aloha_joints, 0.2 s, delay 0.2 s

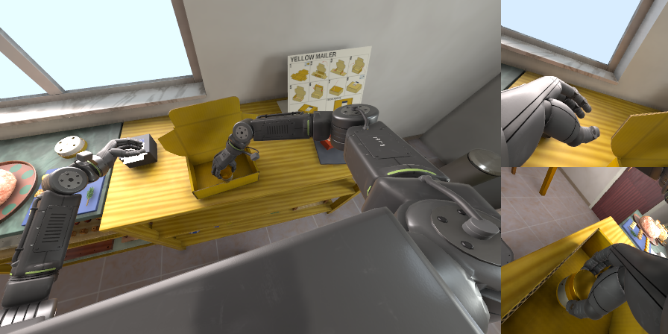R joints 70 31 -97 89 104 -47 -57, 457 -24 64, -1 0 -100, -19 98 0, 41, tips 13 13 104, 17 66 105, 3 67 105, -10 60 102, -23 62 92. L joints 11 43 -9 100 75 -40 40, 566 234 187, 22 -85 -47, -97 -25 0, 22, tips 13 -22 105, 18 -57 105, 3 -57 105, -11 -57 102, -23 -59 92. Torso joints 797. Base. Head -17 58. Camera 120 -19 632, 50 -15 -85, -29 -96 0
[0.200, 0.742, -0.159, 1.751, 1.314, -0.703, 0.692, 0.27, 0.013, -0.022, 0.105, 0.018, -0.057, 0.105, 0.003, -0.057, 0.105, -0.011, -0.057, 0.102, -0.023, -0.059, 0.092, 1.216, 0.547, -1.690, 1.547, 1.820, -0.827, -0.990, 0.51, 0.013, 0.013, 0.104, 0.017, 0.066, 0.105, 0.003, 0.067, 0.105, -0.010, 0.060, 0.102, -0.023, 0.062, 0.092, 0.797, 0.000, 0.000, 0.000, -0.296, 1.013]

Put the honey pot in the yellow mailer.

[0.200, 0.743, -0.159, 1.751, 1.314, -0.703, 0.692, 0.28, 0.013, -0.022, 0.105, 0.018, -0.057, 0.105, 0.003, -0.057, 0.105, -0.011, -0.057, 0.103, -0.023, -0.059, 0.092, 1.170, 0.525, -1.698, 1.494, 1.807, -0.798, -1.031, 0.33, 0.014, 0.025, 0.102, 0.018, 0.059, 0.104, 0.003, 0.062, 0.104, -0.010, 0.060, 0.102, -0.023, 0.062, 0.092, 0.797, 0.000, 0.000, 0.000, -0.298, 1.011]
